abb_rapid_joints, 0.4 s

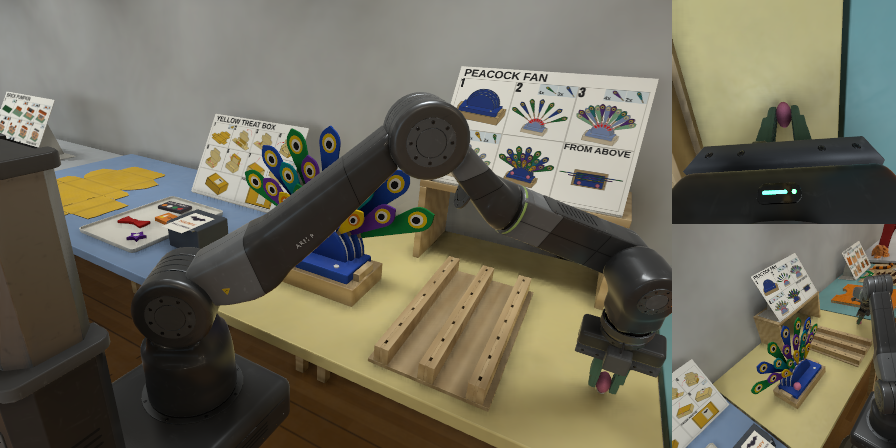R joints 57 60 50 13 63 -63, 418 -595 31, 24 0 -97, 1 -100 0, 19. Torso joints 356. Base. Camera -319 -504 557, 79 47 -40, 53 -85 3
MoveAbsJ [57.5,59.8,50.4,13.3,62.6,-63.3], vmax, fine, tool0;
g_MoveTo 19.5;
Set_torso [356.1];
Set_base [0.0,0.0,0.0];

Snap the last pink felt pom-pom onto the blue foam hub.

MoveAbsJ [52.9,50.0,64.3,13.2,57.8,-59.6], vmax, fine, tool0;
g_MoveTo 0.1;
Set_base [0.0,0.1,0.0];
